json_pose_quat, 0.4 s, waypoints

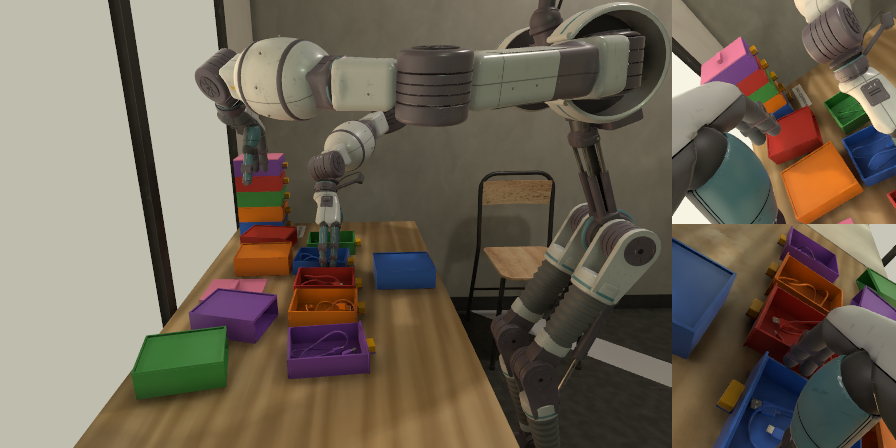R 640 26 51, -1 -1 -100, 9 100 -1, 115, tips 22 -10 153, 30 125 155, 6 127 155. L 819 139 306, 0 0 -100, 2 100 0, 119, tips 21 19 149, 30 -135 151, 6 -136 151. Base. Camera 589 1196 509, 3 -95 -31, -100 -3 -3
{"right": {"position": [0.640, 0.026, 0.051], "rotation": [0.007, -0.046, -0.999, 0.005], "gripper": 0.115, "thumb": [0.022, -0.010, 0.153], "index": [0.030, 0.125, 0.155], "middle": [0.006, 0.127, 0.155]}, "left": {"position": [0.819, 0.139, 0.306], "rotation": [0.002, -0.008, -1.000, 0.001], "gripper": 0.119, "thumb": [0.021, 0.019, 0.149], "index": [0.030, -0.135, 0.151], "middle": [0.006, -0.136, 0.151]}, "base": [0.000, 0.000, 0.000]}

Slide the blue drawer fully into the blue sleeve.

{"right": {"position": [0.640, 0.026, 0.042], "gripper": 0.119, "thumb": [0.022, -0.015, 0.151], "index": [0.030, 0.131, 0.153], "middle": [0.006, 0.131, 0.154]}, "left": {"position": [0.819, 0.139, 0.305], "middle": [0.006, -0.135, 0.151]}}
